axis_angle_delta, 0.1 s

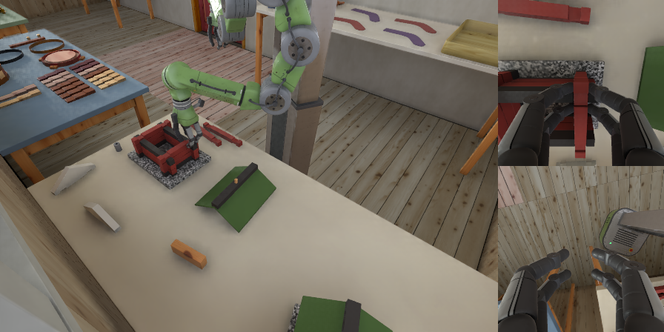R 67 -494 215, 0 0 -100, -34 94 0, 33, tips 19 -25 146, 18 24 146, -18 24 147, -18 -24 147. L 336 80 104, 0 0 -100, -49 87 0, 16, tips 19 16 146, 18 -16 146, -18 -16 146, -18 16 146. Base. Camera 390 912 756, -23 -68 -70, -95 33 0

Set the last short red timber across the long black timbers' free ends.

right position: 0.7 0.2 0.1; rotation: 0.07 0.05 1.00 0.5; gripper: 3.3; thumb: 0.0 0.0 0.0; index: 0.0 0.0 0.0; middle: 0.0 0.0 0.0; ring: 0.0 0.0 0.0
left position: 0.0 0.0 0.0; rotation: 0.69 0.16 0.70 0.1; gripper: 0.2; thumb: 0.0 -0.1 -0.1; index: 0.0 0.2 -0.1; middle: 0.0 0.2 -0.1; ring: 0.0 -0.2 -0.1
base: 0.0 0.0 0.0
